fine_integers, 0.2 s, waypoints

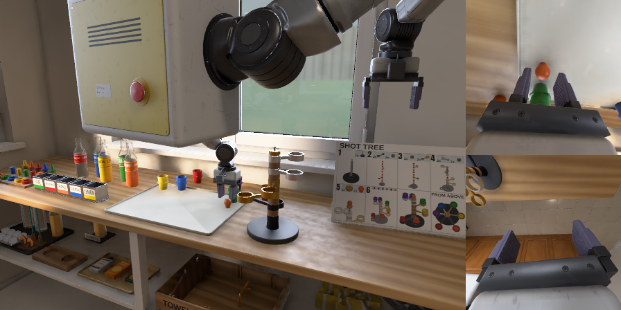R 398 -364 1238, 0 0 -100, 34 -94 0, 94. L 481 189 858, 0 0 -100, -20 98 0, 42. Base. Camera -432 -508 1294, 78 58 -23, 59 -81 0
39778,-36423,123782,30926,5435,-12,9400,48140,18924,85768,3131,-31253,39,4171,0,0,0

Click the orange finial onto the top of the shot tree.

39775,-36438,123801,30926,5434,-9,9400,48157,18826,84368,3131,-31252,36,4171,5,-11,1
